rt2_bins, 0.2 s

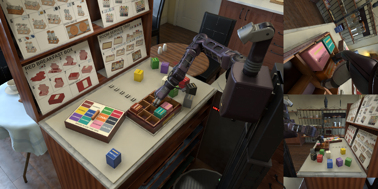R 442 -110 77, 31 -15 -94, 42 91 0, 49, tips 13 7 105, 20 69 106, 5 69 106, -9 36 47, -19 35 43. Base. Camera 277 918 994, 19 -74 -64, -96 -28 3

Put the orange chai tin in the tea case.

0 128 128 132 128 128 128 72 128 124 128 128 133 128 128 133 128 128 128 128 128 128 128 128 128 128
